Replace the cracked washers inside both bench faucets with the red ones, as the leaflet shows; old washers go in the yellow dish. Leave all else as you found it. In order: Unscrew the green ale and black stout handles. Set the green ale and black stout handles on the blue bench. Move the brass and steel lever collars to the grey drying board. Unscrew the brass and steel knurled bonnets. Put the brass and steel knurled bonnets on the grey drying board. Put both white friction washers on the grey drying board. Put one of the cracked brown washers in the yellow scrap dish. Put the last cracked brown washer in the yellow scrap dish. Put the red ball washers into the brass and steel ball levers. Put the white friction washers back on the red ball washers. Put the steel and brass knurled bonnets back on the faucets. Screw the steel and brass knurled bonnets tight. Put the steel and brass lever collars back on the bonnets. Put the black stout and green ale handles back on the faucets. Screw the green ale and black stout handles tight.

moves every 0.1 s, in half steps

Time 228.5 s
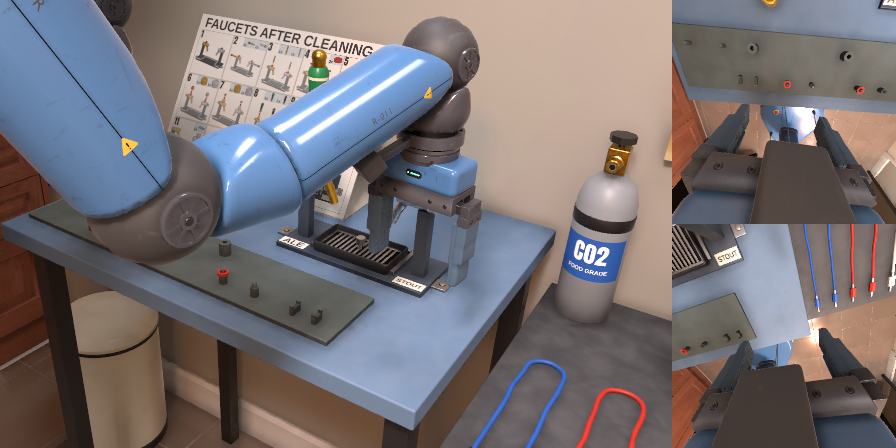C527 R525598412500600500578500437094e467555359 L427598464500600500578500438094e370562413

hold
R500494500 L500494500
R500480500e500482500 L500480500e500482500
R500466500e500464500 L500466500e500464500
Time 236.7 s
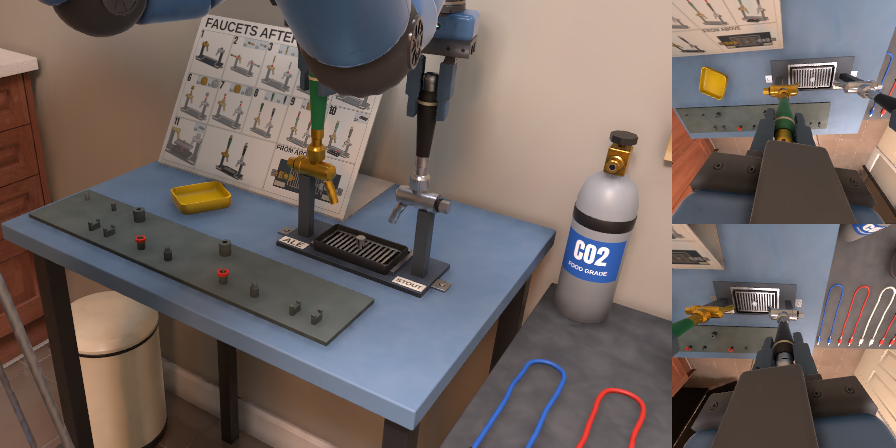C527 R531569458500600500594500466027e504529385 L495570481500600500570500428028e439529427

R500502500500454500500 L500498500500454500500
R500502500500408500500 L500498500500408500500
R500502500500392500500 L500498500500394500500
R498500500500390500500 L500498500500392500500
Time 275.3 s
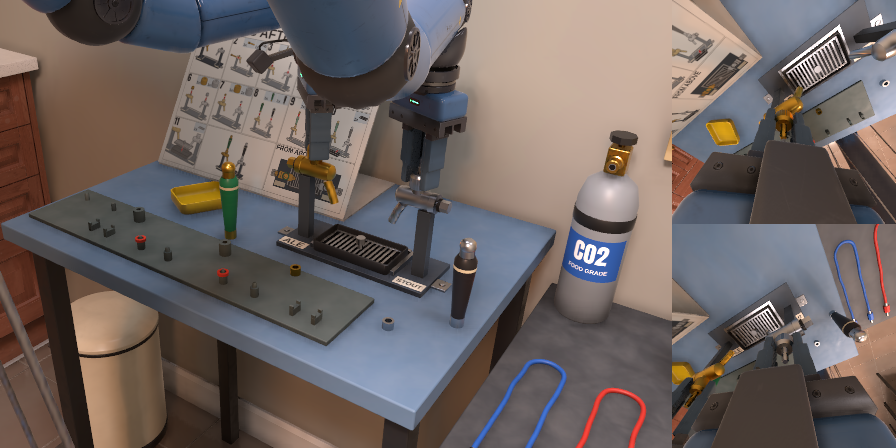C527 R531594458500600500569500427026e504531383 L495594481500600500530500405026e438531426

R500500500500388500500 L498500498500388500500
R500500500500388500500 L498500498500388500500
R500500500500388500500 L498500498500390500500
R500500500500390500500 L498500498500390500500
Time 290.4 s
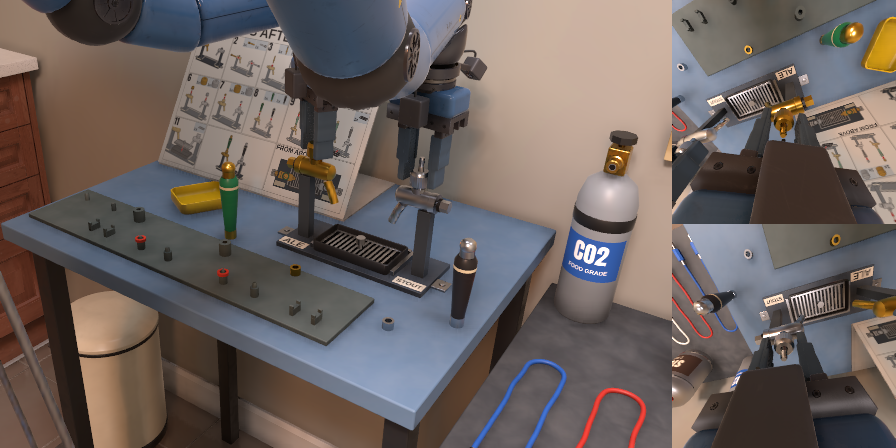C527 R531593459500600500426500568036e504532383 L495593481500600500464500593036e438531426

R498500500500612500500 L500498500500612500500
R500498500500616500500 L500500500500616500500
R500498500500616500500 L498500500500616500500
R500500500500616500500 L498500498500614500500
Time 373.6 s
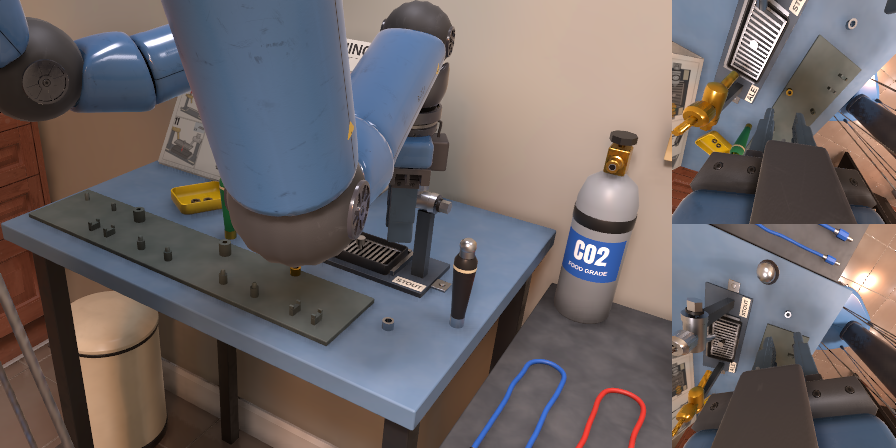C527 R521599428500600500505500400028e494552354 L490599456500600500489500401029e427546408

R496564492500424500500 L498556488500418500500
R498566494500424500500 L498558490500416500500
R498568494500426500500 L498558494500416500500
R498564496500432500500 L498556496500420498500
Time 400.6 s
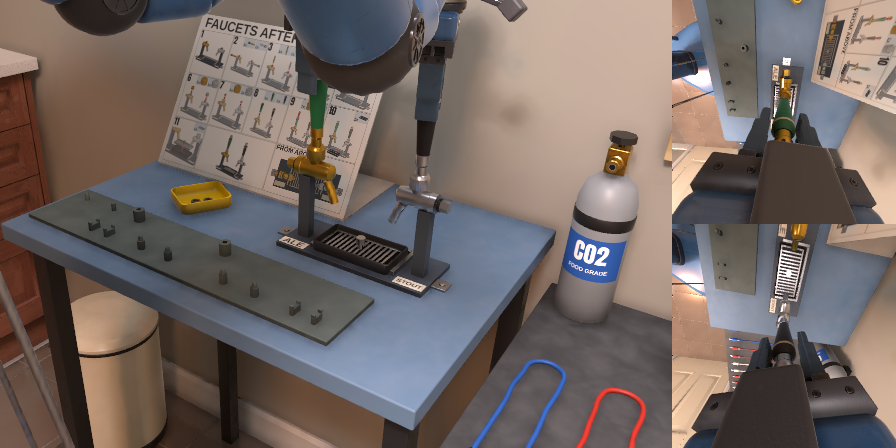C527 R531569458500600500509500600039e505529385 L495569481500600500552500585039e439529427

R498500498500384500500 L498498500500384500500
R498500500500384500500 L500500500502384500500
R500500500500382500500 L500500498502382500500
R500498500500392500462 L500500498500392500462
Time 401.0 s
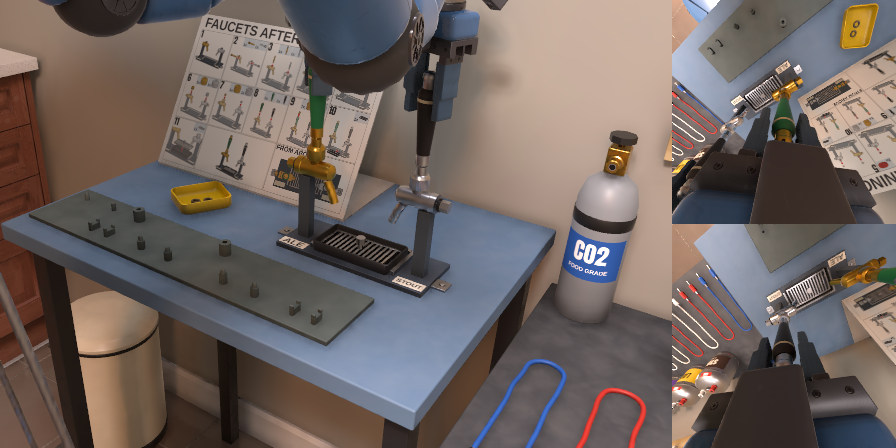C527 R531569458500600500429500570039e505529385 L495569481500600500467500594039e439529427

R500500498500434500500 L500500500500434500500
R500500500502478500500 L500498500500478500500
R500500500502496500500
hold
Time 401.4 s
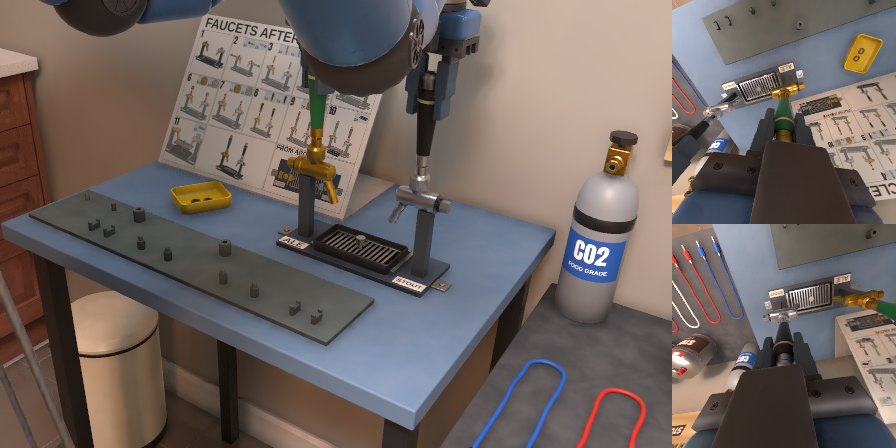C527 R531569458500600500417500555028e505529385 L495569481500600500450500586028e439529427

hold
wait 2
R500498500500550500500 L500498500500548500500
R500498500500600500500 L500498500500598500500
R500498498500614500500 L500498500500616498500
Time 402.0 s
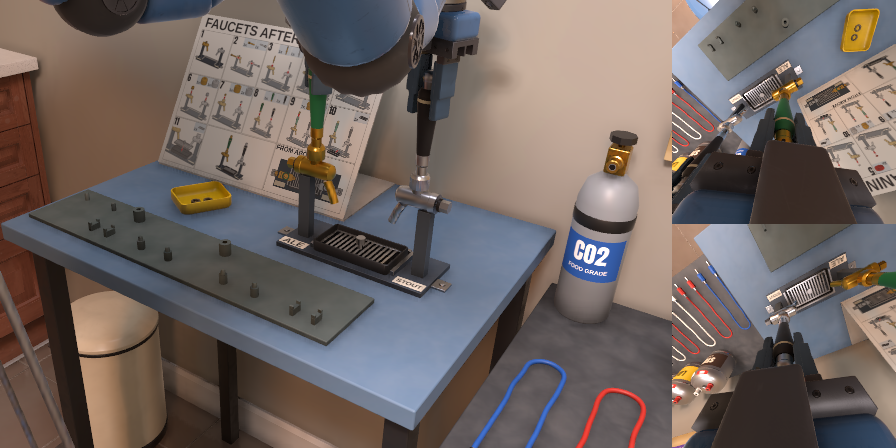C527 R531569458500600500443500582028e505529385 L495569481500600500484500599028e439529427

R500498498500616500500 L500498500500616498500
R500498500500618500500 L500498498500616500500
R498498500500616500500 L500498498500618500500
R498498500500616500500 L498498500500618500500
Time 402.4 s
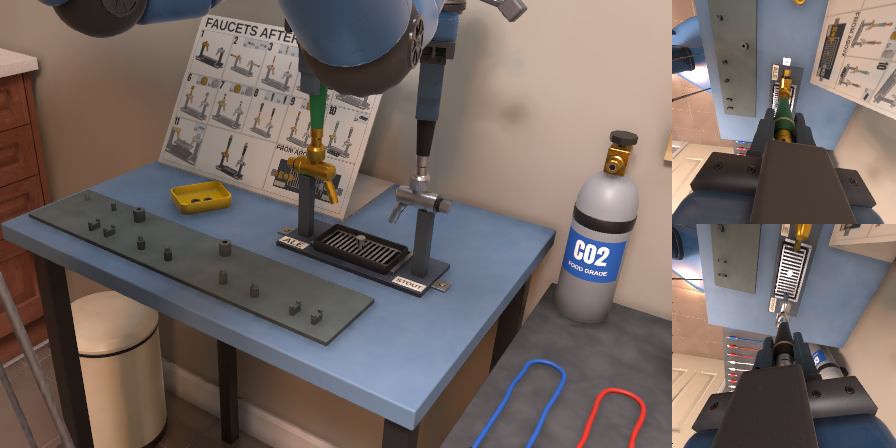C527 R531569458500600500527500596028e505529385 L495569481500600500567500574028e439529427

R500498500500616500500 L498498500500616500500
R500498500500616500500 L500498500500616500500
R500498500500618500500 L500498498500616500500
R500498500500616500500 L500498498500616500500
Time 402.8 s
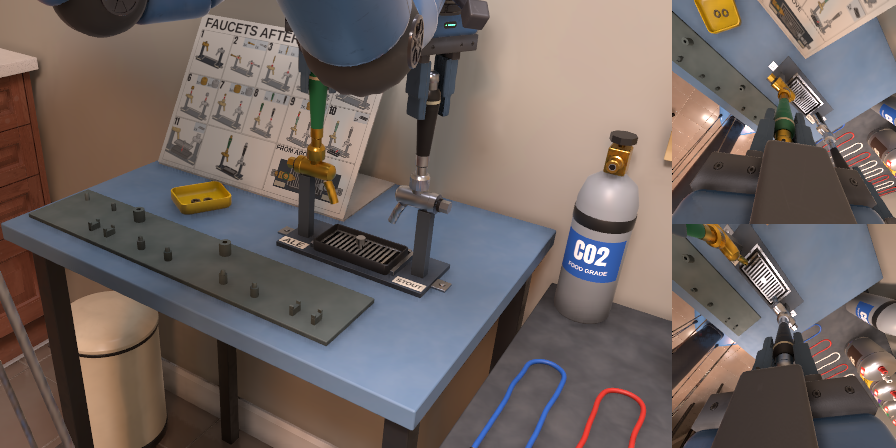C527 R531569458500600500592500539028e505529385 L495569481500600500600500495028e439529427

R500498500500616500500 L500498500500618500500
R500498500500618500500 L498498500500618500500
R500498500500618500500 L498498500500616500500
R500498500500616500500 L500498500500616500500
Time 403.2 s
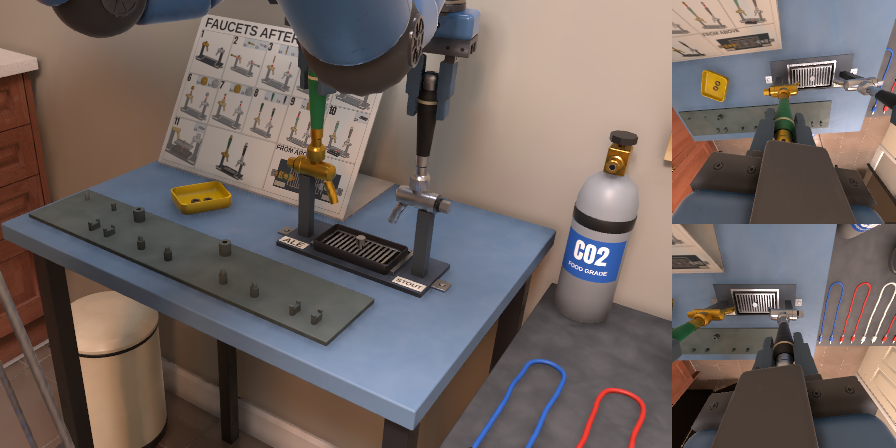C527 R531569458500600500588500453028e505529385 L495569481500600500559500419028e439529427

R500498500500616500500 L500498500500616500500
R500498500500616500500 L498498498500616500500
R500498500500616500500 L498498500500616500500
R500498500502618500500 L500498500500618500500
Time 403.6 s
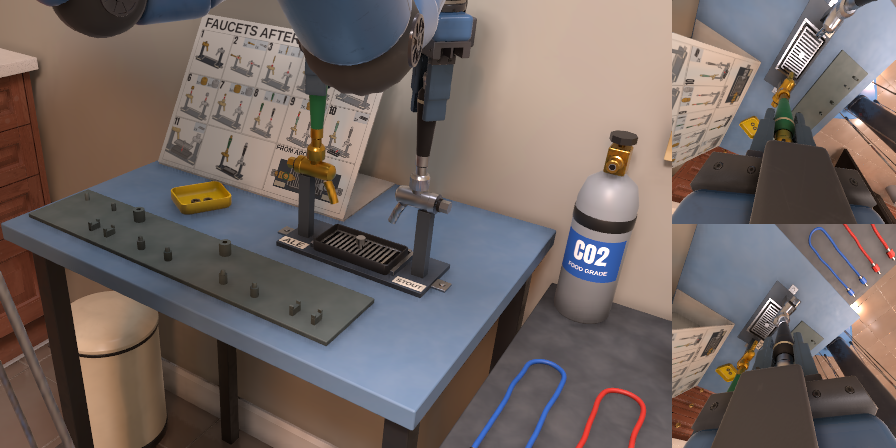C527 R531569458500600500519500402028e505529385 L495569481500600500474500404028e439529427

R500498500500618500500 L500498500500616500500
R500498500500616500500 L498498500500616500500
R500498500500616498500 L498498500500618500500
R500498500500616500500 L500498500500616500500
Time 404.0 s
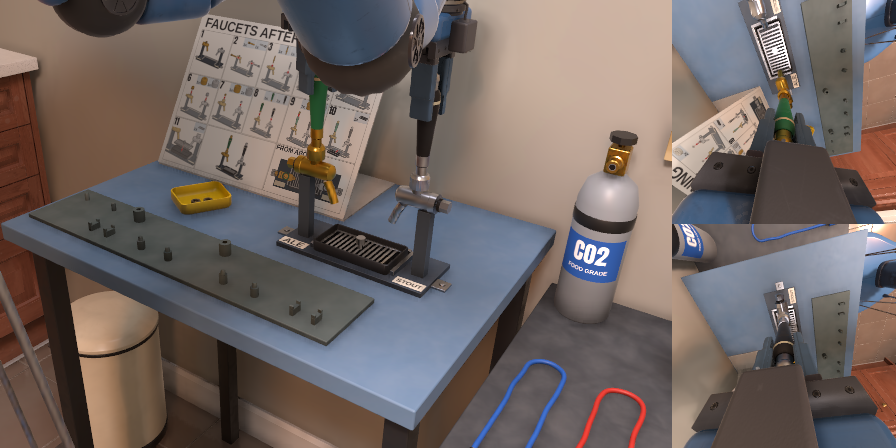C527 R531569458500600500435500424028e505529385 L495569481500600500408500460028e439529427

R500498500500616500500 L500498500500616500500
R500498500500616498500 L500498500500616500500
R500498500500608498510 L498498500500608500510
R500498500500568500500 L498498500500568500500
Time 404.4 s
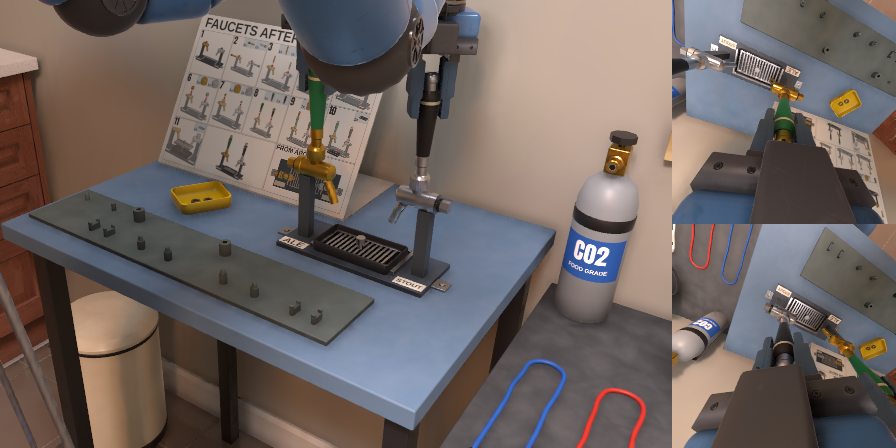C527 R531569458500600500400500499028e505529385 L495569481500600500410500544028e439529427

hold
hold
L500500498500500500500
R498500498500500500500 L500500498
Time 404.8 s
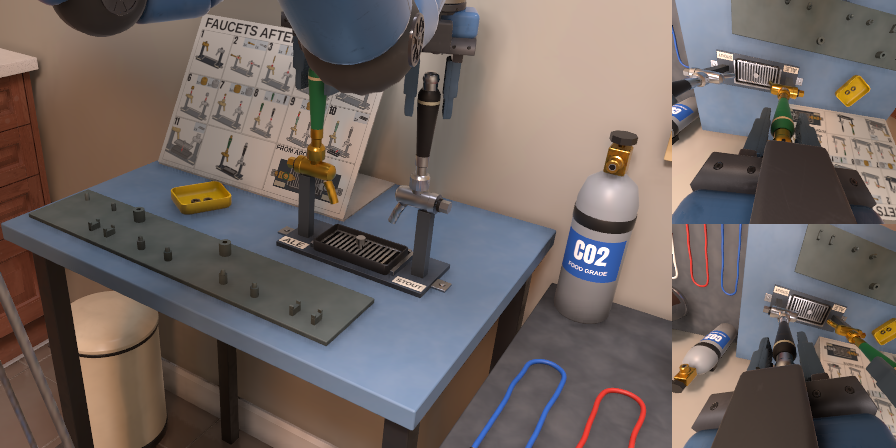C527 R531569459500600500401500510038e505529385 L495569481500600500415500553038e439529427

R500500498500492500500 L500500498500492500500
R500500498500454500500 L500498500500454500500
R500500500500414500500 L500498500500414500500
R498500500500396500500 L500500500500396500500
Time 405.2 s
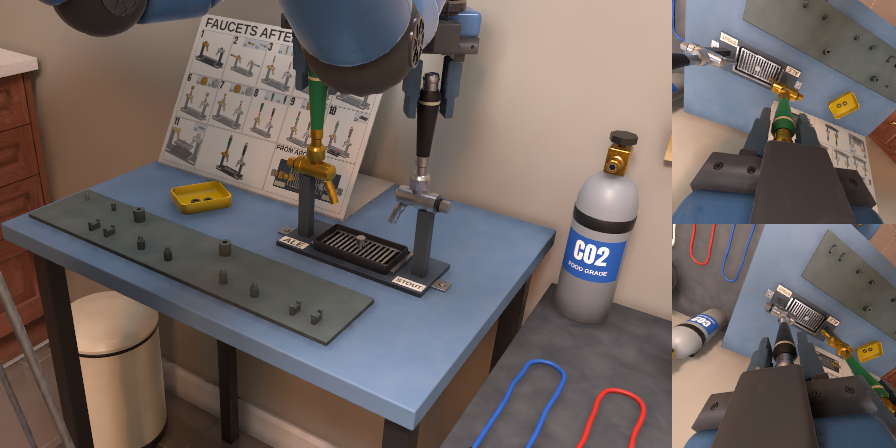C527 R531569458500600500403500476038e505529385 L495569481500600500402500521038e439529427

R498498500500394500500 L500500498500394500500
R500498498500394500500 L500500498500394500500
R500500498500394500500 L500498500500394500500
R500500500500394500500 L500498500500394500500
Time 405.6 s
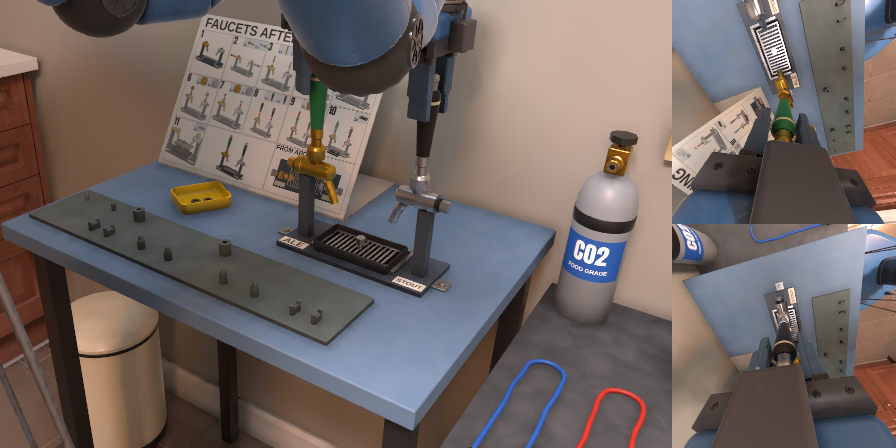C527 R531569458500600500451500413038e505529385 L495569481500600500417500444038e439529427

R500500500500392500500 L500498500500392500500
R500498500500394500500 L498500498500392500500
R500500500500394500500 L498500500500394500500
R500498500500392500500 L500500500500394500500
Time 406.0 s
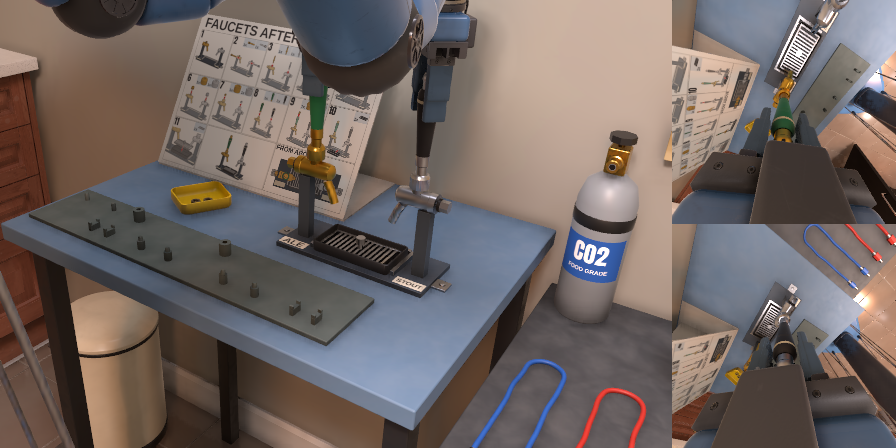C527 R531569458500600500530500405038e505529385 L495569481500600500485500401038e439529427

R500498498500392500500 L500498500500392500500
R500500498500394500500 L500498498500392500500
R500500500500394500500 L500498498500394500500
R500498500500392500500 L500500500500394500500
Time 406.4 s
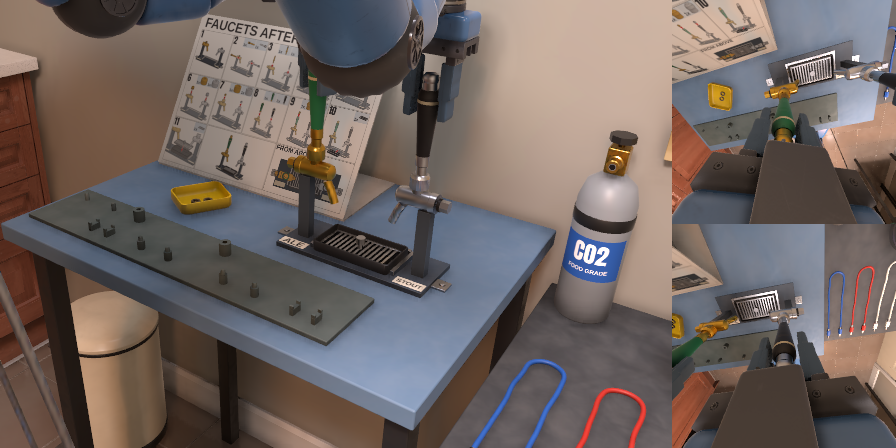C527 R531569458500600500590500457038e505529385 L495569481500600500562500421038e439529427

R498498500500394500500 L500500500500394500500
R498500500500394500500 L500500500500394500500
R500500500500400500462 L500500500500400500462
R500500498500438500500 L500498500500438500500
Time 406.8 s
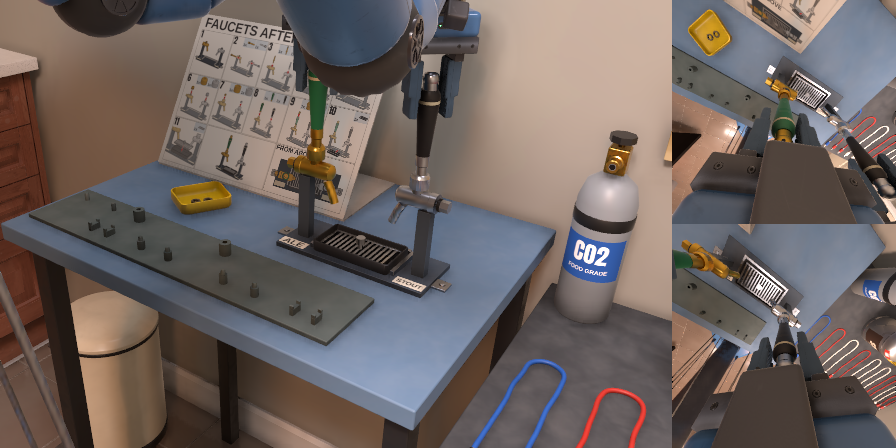C527 R531569458500600500594500534038e505529385 L495569481500600500599500489038e439529427

hold
L498500498500498500500
R500498500500500500500
hold
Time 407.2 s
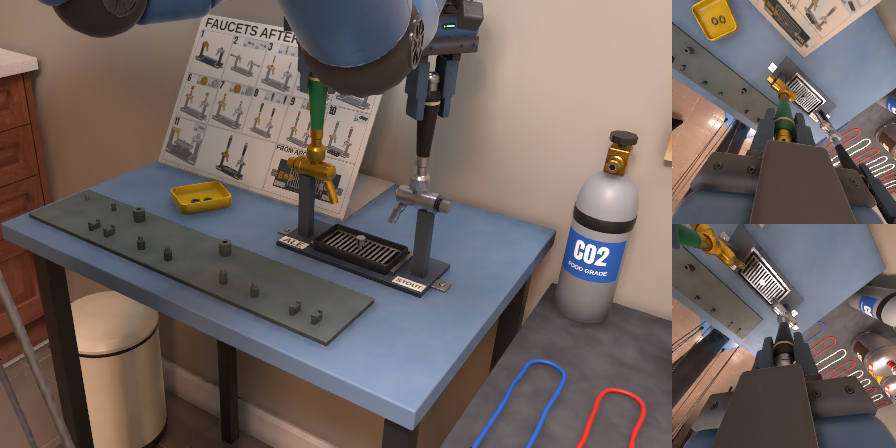C527 R531569458500600500590500543028e505529385 L495569481500600500600500498028e439529427

R500498500500508500500 L500500498500508500500
R500498500500546498500 L500500498500544500500
R500498500500586498500 L500500498498586500500
R500498500500602500500 L500500498498604500500
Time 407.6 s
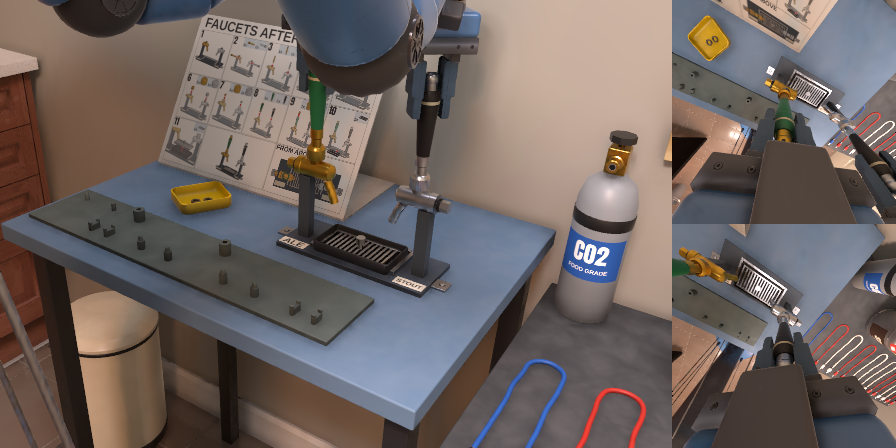C527 R531569458500600500600500510028e505529385 L495569481500600500594500465028e439529427

R500498500500606500500 L500500498500606500500
R500498500500606500500 L498500498500606500500
R500498500500606500500 L498500500500606500500
R500498500500608500500 L498500500500606500500
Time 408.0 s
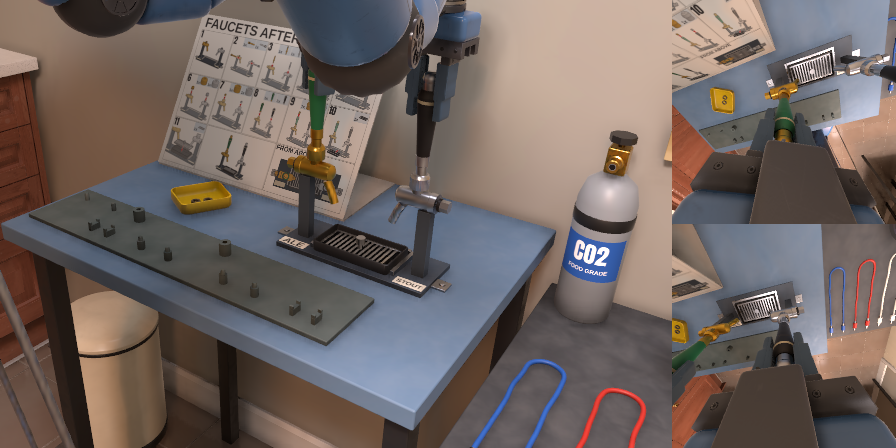C527 R531569458500600500575500434028e505529385 L495569481500600500539500408028e439529427

R500498500500608500500 L498500498500608500500
R500498500500606500500 L500500498500608500500
R500498500500606500500 L500500500498606500500
R500498500500606500500 L498500500498606500500
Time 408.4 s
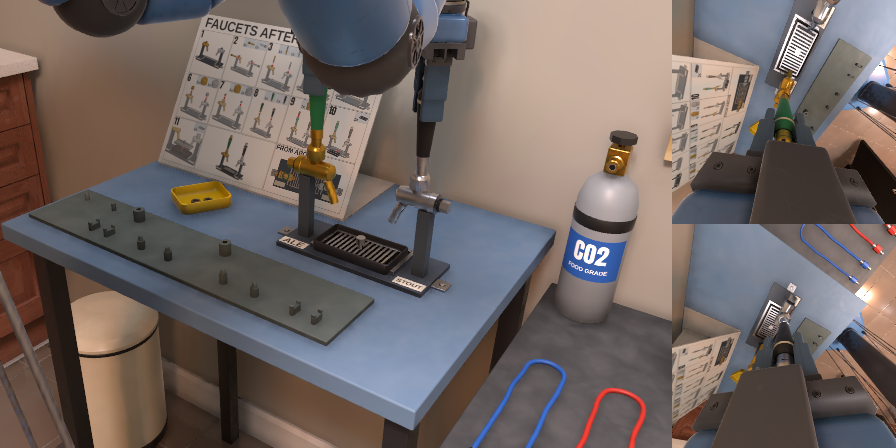C527 R531570458500600500503500400028e505529385 L495569481500600500459500409028e439529427

R500498500500606500500 L498500498500606500500
R500498500500608500500 L500500500500608500500
R500498500500610500500 L500500498500610500500
R500500500500610500500 L498500500500610500500
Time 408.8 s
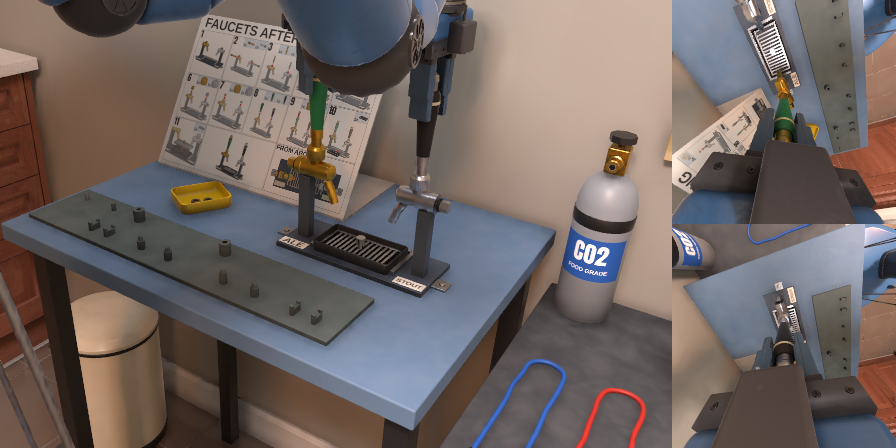C527 R531569458500600500430500429028e505529385 L495569481500600500406500467028e439529427

R500500500500608500500 L498500500500608500500
R500500500500610500500 L500500500500610500500
R500500500500602500500 L500500500500602500500
R500500500500564500500 L500500500500564500500
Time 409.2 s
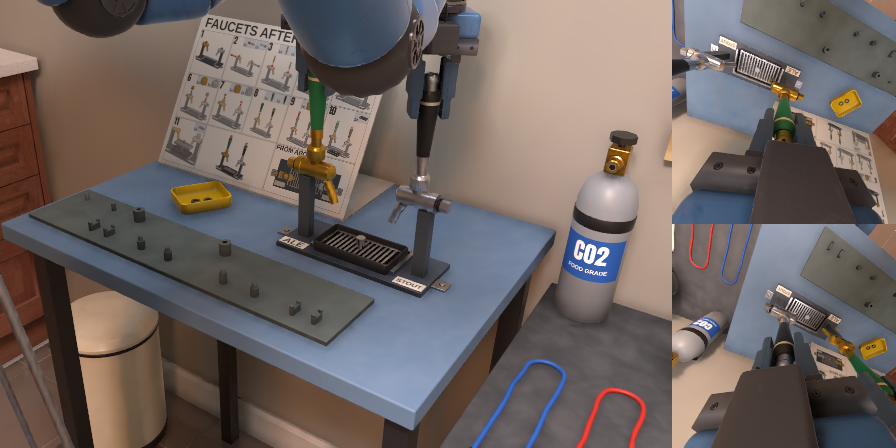C527 R531569458500600500400500499029e505529385 L495569481500600500410500543029e439529427

R500500500500526500500 L500500500500524500500
hold
hold
R500500500498500500532 L500500500500502500532
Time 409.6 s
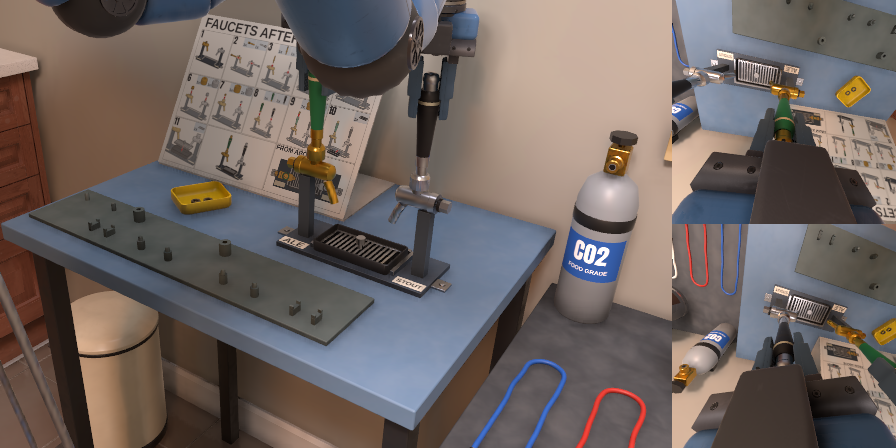C527 R531569458500600501400500510028e505530385 L495569481500600500415500552028e439529427

hold
hold
hold
hold
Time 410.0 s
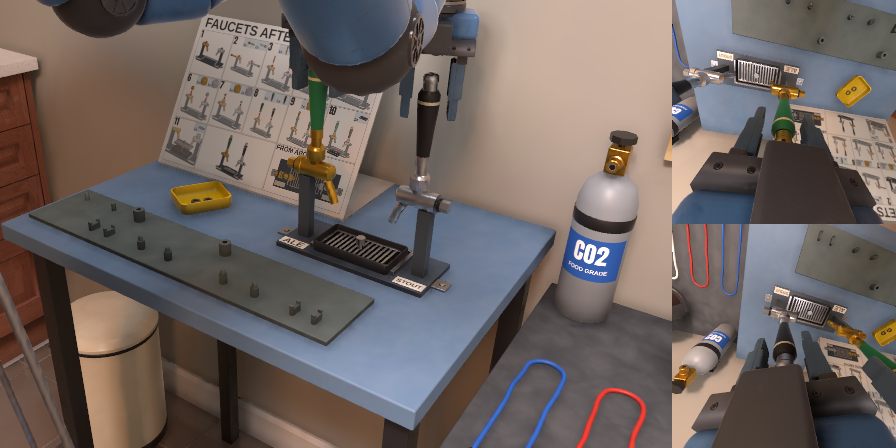C527 R531570458500600500400500510056e505529385 L495570481500600500415500553059e439529427

hold
R498498496502500500500 L496498496
R496498476506500498500 L488498480504500496500
R496500454512500496500 L478500462508500492500
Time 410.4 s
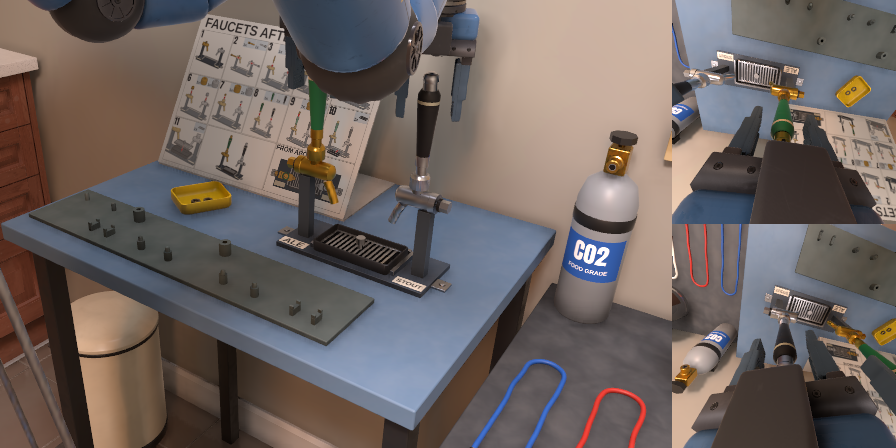C527 R531569457501600502401500510060e504532383 L494570480502600501415501553060e437532425

R494502440516500494500 L468502450510500490500
R492506434516500494500 L460504446510500488500
R492514426512500494500 L450514446510500490500
R490522422508500496500 L442522448506500494500
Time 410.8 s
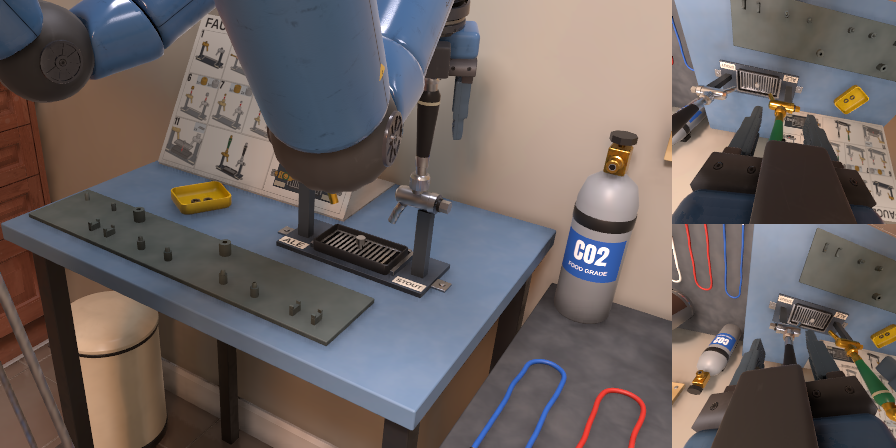C527 R529571442505599513401504510060e499545366 L485571468510599509415503553060e426545413

R490526430504500498500 L442526456504500496500
R490522444 L452524466
R494514468 L474514482
L492504496
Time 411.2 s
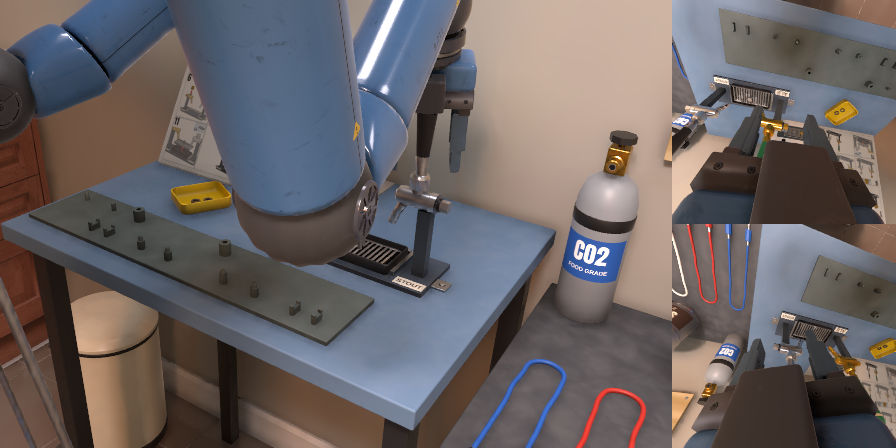C527 R527575430506599515401505510060e495551354 L475575461512599512415504553060e416551404

R502502500
hold
hold
hold
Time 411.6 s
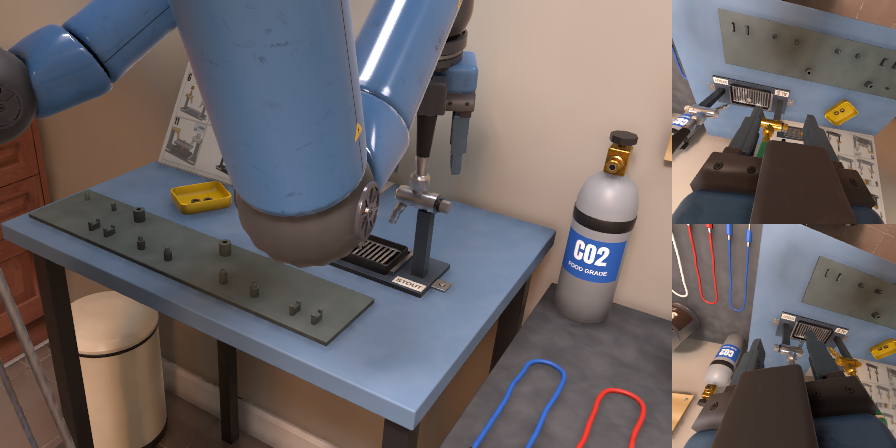C527 R527576430506599515401505510060e495551354 L475576461512599511415504553060e416551404

hold
hold
hold
hold
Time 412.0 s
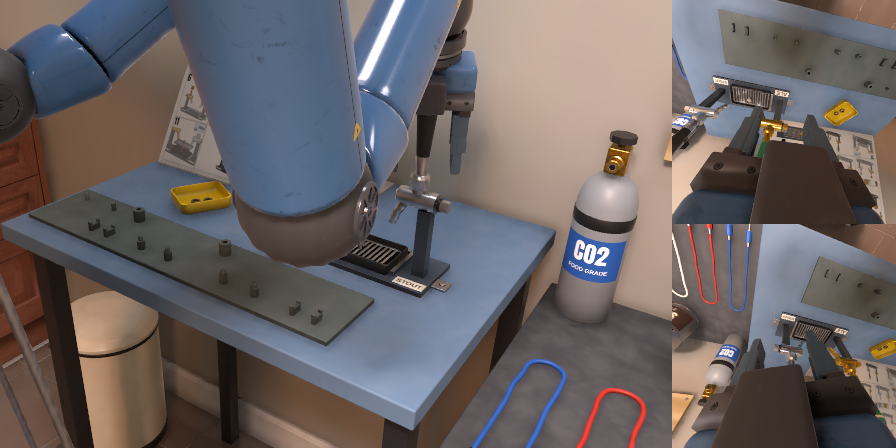C527 R527576430506599515401505510060e495551354 L475576461512599511415504553060e416551404

hold
hold
hold
hold
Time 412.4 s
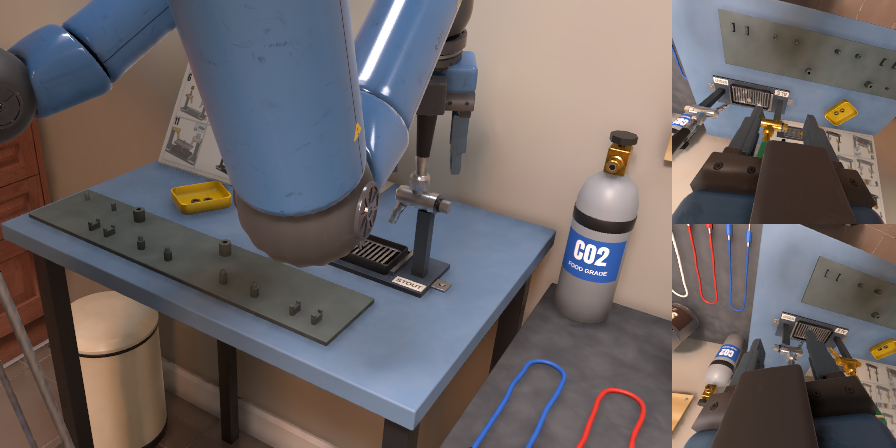C527 R527576430506599515401505510060e495551354 L475576461512599511415504553060e416551404

hold
hold
hold
hold
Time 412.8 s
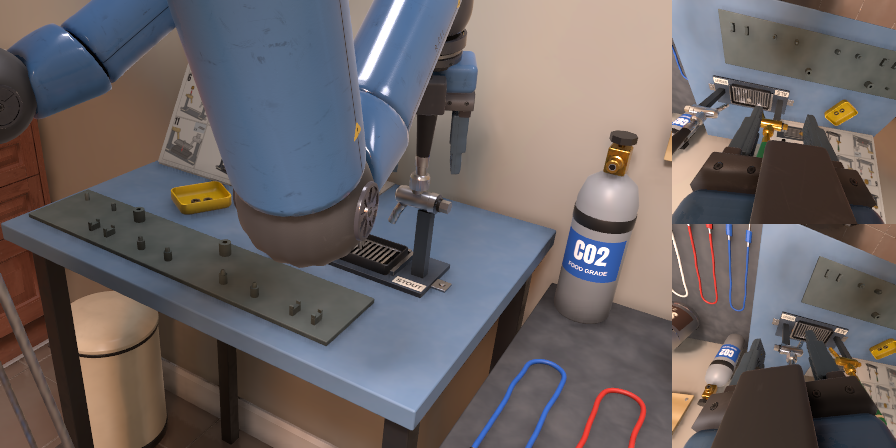C527 R527576430506599515401505510060e495551354 L475576461512599511415504553060e416551404

done
